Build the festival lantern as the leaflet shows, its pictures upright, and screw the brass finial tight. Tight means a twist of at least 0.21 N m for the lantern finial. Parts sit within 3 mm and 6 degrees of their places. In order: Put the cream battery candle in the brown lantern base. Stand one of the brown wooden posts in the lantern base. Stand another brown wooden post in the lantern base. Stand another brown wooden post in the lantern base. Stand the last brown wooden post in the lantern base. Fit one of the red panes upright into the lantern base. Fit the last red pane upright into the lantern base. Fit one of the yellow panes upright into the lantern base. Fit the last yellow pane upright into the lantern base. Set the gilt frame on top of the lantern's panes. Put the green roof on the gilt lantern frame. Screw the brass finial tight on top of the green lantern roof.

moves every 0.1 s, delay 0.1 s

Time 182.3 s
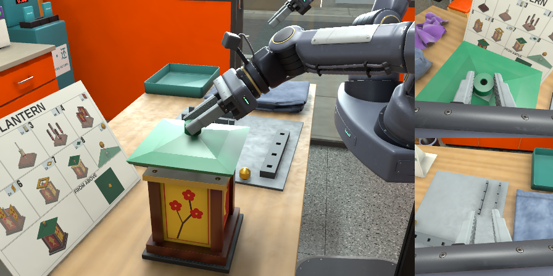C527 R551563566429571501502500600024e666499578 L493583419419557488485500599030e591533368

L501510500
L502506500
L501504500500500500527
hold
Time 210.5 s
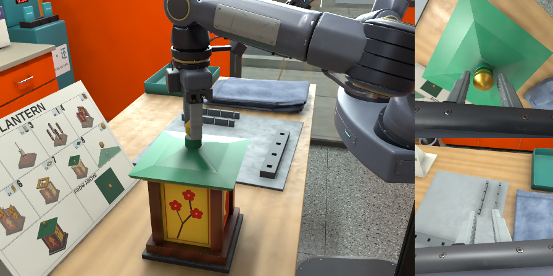C527 R551563566429571501502500600024e666499579 L496585419500600500536500407042e564539383

L501499500500445500500
L501499500500445500500
L501499501501445500500e502494501
L501499500501444501500
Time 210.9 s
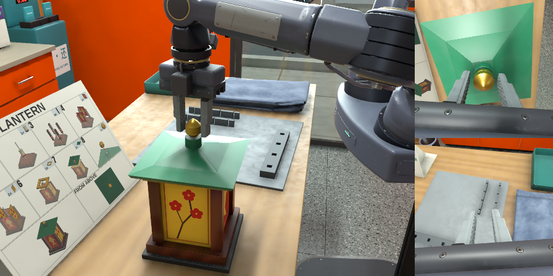C527 R551563566429571501502500600024e666499578 L496585419500600500593500463042e565536383

L501499500500444500500
L502499500500445500500e501494502
L501499501500445500500
L501499500500445500500
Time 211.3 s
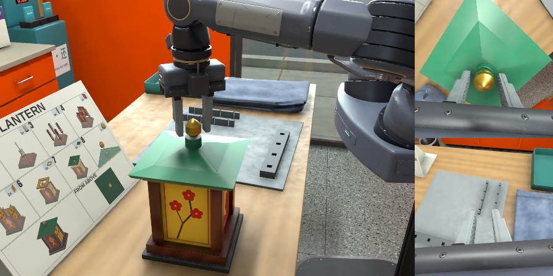C527 R551563566429571501502500600024e666499578 L496585419500600500590500544042e566533384

L501499500500445501500
L501499500501445501500
L501499500501445500500e501493503
L501499500500444500500
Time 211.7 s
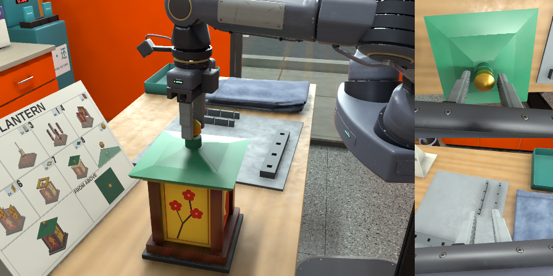C527 R551563566429571501502500600024e666499578 L496585419499600500528500596042e567528385

L501499500500444500500
L502499500500445500500
L501499501500444500500e501492505
L501499501500445500500
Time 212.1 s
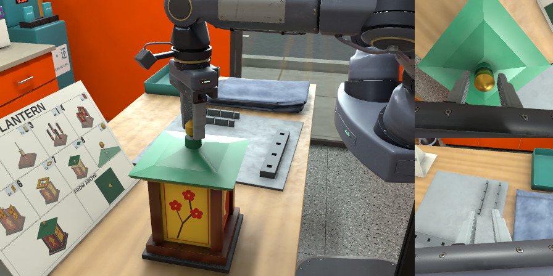C527 R551563566429571501502500600024e666499578 L496585419500600500448500585042e568524387

L501499500501445500500
L501499500501444500500
L501499500500444500500e502492505
L501499500500444500500
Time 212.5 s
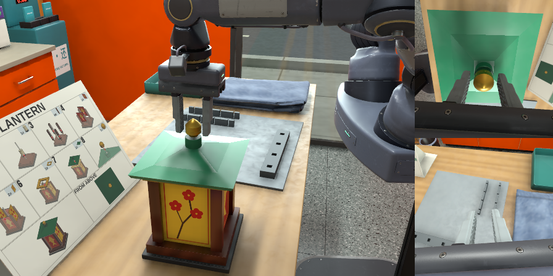C527 R551563566429571501502500600024e666499578 L496585419500600500402500519042e568520390

L501499500500444500500
L501499500500448500500
L502499500500467500500
hold
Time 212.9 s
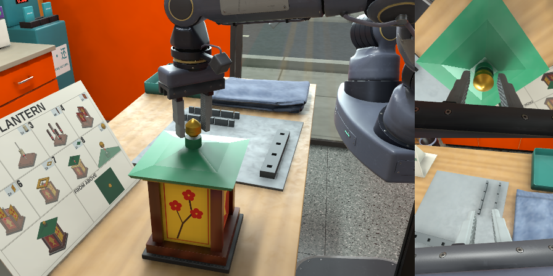C527 R551563566429571501502500600024e666499578 L496585419500600500416500445042e569516393

hold
L501500500500500500476
hold
hold
hold
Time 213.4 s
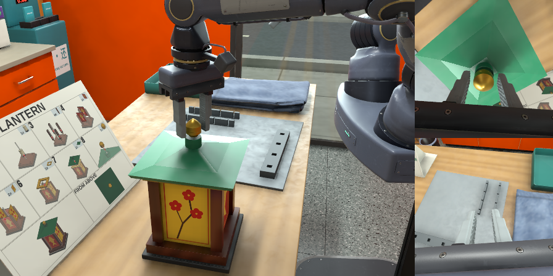C527 R551563566429571501502500600024e666499578 L496585419499600500419500442042e569516393

hold
hold
L501499500500504500500
L501499500500523500500
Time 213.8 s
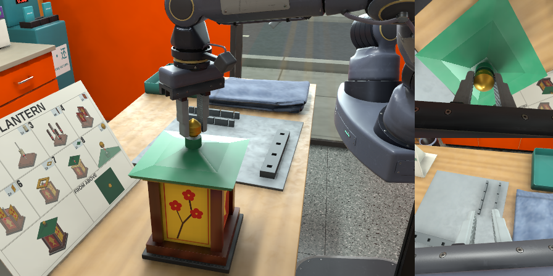C527 R551563566429571501502500600024e666499578 L496585419500600500419500442030e569516393

L501499500500544500500e498510493
L501499500500553500500
L501499500500555500500
L501499500500556500500
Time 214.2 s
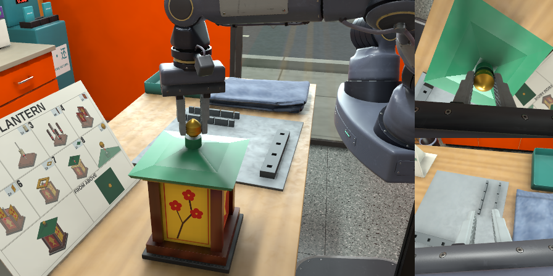C527 R551563566429571501502500600024e666499579 L496585419500600500400500491030e569519391

L501499500499555500500e498511493
L501499500499556501500
L501499500500555500500
L501499500500556500500
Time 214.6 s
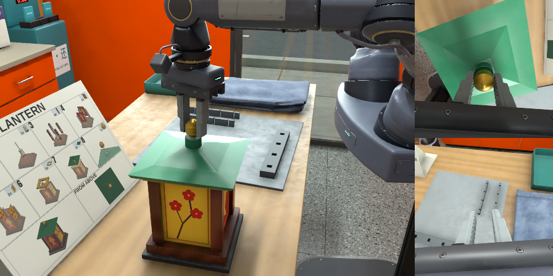C527 R551563566429571501502500600024e666499578 L496585419500600500427500568030e568523388

L501499500500555500500
L501499500500556500500e498511495
L501499500500555501500
L501499500500556501500
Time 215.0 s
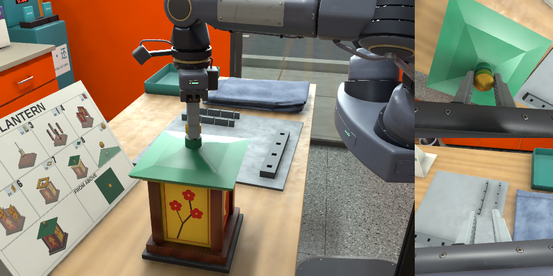C527 R551563566429571501502500600024e666499578 L496585419500600500501500600030e567527386

L501499500499555500500
L501499500499555500500e497511497
L501499500499556500500
L501499500500557501500
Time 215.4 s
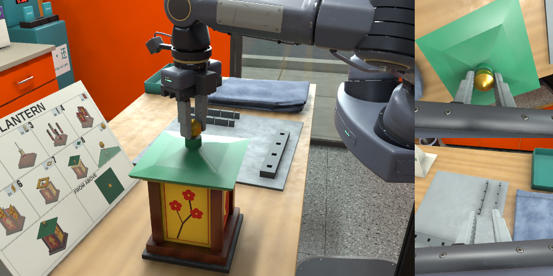C527 R551563566429571501502500600024e666499578 L496585419500600500574500567030e566531384

L501499500500556501500
L501499500499554500500
L501499500499555500500e497510498
L501499500500556500500
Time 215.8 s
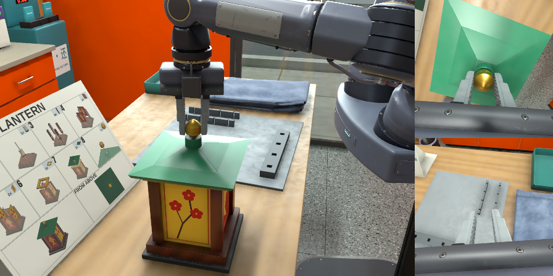C527 R551563566429571501502500600024e666499579 L496585419500600500599500490030e565534383

L501499500500555500500
L501499500500556500500
L501499500500556501500e498509498
L501499500500556501500
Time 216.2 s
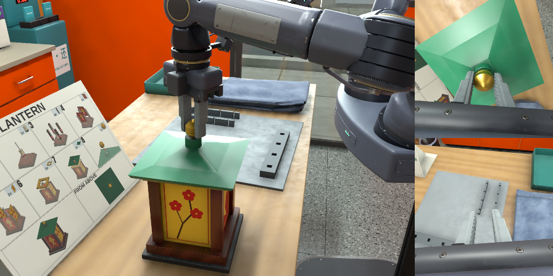C527 R551563566429571501502500600024e666499578 L496585419500600500559500420030e564538383

L501499500500551500514
L501499500500532500513
L501499500500513500500
hold
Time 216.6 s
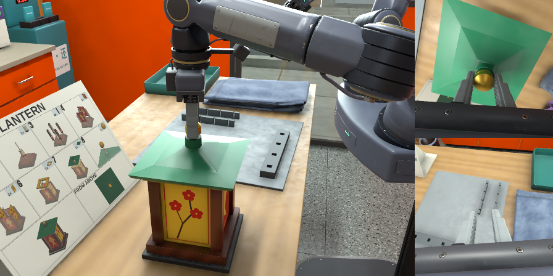C527 R551563566429571501502500600024e666499578 L496585419500600500495500400030e564541382

L501499500
hold
hold
hold
L501499500500477501500
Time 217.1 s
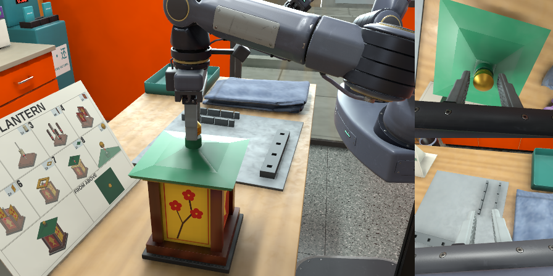C527 R551563566429571501502500600024e666499578 L496585419500600500492500400043e564541382

L501499500500454500500e502496500
L501499500500445500500
L501499501500444500500
L501499501500445500500e502495501
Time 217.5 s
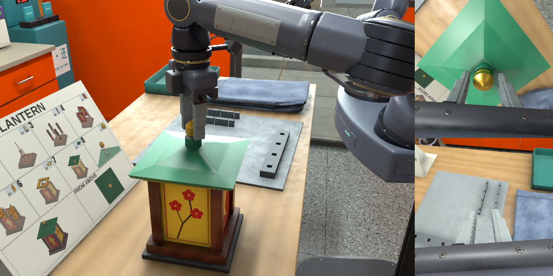C527 R551563566429571501502500600024e666499578 L496585419499600500554500416043e564539383

L501499500501444500500
L501499500501445500500
L501499500500445500500
L501499500500445500500
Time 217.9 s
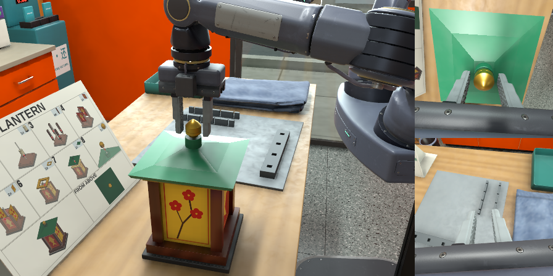C527 R551563566429571501502500600024e666499578 L496585419500600500599500483043e565536383

L501499500500444500500e502494501
L501499500500444501500
L501500500500444500500
L501499500501445500500
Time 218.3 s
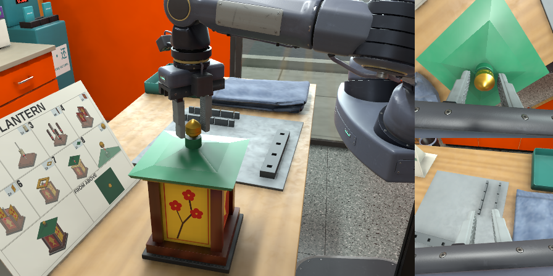C527 R551563566429571501502500600024e666499578 L496585419499600500579501561043e566532384

L501499501501444501500e502493502
L502499500500444500500
L501499500500445500500
L501499501500444500500
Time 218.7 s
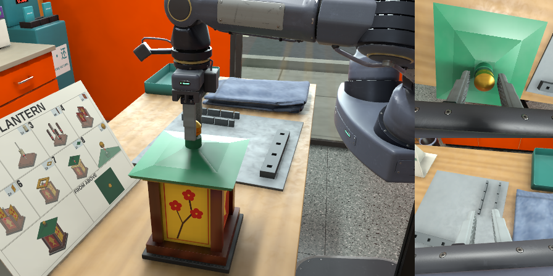C527 R551563566429571501502500600024e666499578 L496585419500600500508500600043e567529385

L501499501500444500500
L501499500500445500500e502493504
L501499500500445500500
L501499500501445500500
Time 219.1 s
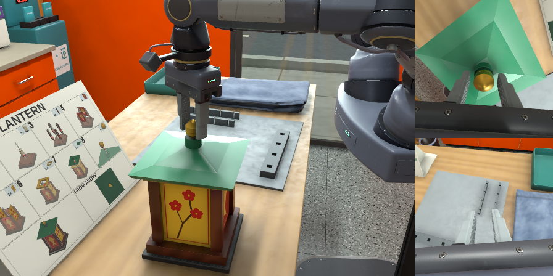C527 R551563566429571501502500600024e666499578 L496585419500600500431500572043e567524388

L501499500500445500500
L501499500500444500500
L501499501500444500500e502492505
L502499500500444500500
